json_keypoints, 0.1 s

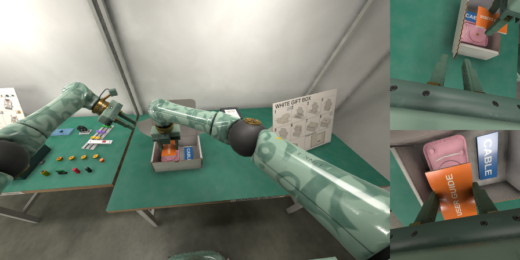R 527 80 114, 0 0 -100, 2 -100 0, 58. L 618 245 185, 0 -67 -74, -100 -1 1, 27. Base. Camera 152 -6 587, 71 -6 -70, -8 -100 0
{"right": {"points": [527.0, 79.8, 233.6, 526.7, 119.0, 113.6, 528.1, 41.0, 113.5]}, "left": {"points": [618.1, 324.8, 274.5, 594.5, 244.5, 185.4, 641.6, 245.0, 184.9]}, "base": [0.0, 0.0, 0.000]}

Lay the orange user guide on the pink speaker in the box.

{"right": {"points": [532.6, 81.4, 226.0, 532.4, 120.6, 106.1, 533.7, 42.8, 105.9]}, "left": {"points": [618.0, 324.9, 274.5, 594.4, 244.6, 185.4, 641.5, 245.1, 184.9]}, "base": [-0.1, 0.1, 0.000]}
